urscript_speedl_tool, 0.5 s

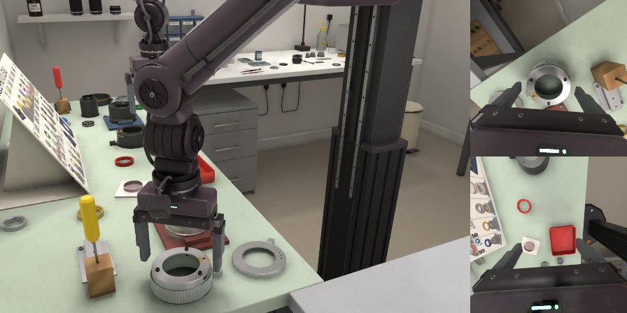R -186 297 984, 0 100 0, 91 0 41, 110. L -83 415 546, 0 100 0, -98 0 21, 110. Base. Camera 471, 0 40 92, 100 -1 0

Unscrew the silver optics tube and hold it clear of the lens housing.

speedl(in_tool([-0.001, 0.000, 0.000, 0.00, 0.00, 0.00]), a=5) # right
rq_move(0) # right
speedl(in_tool([-0.011, 0.003, -0.140, 0.00, 0.00, 1.23]), a=5) # left
rq_move(87) # left
set_base([0.000, 0.000, 0.000])
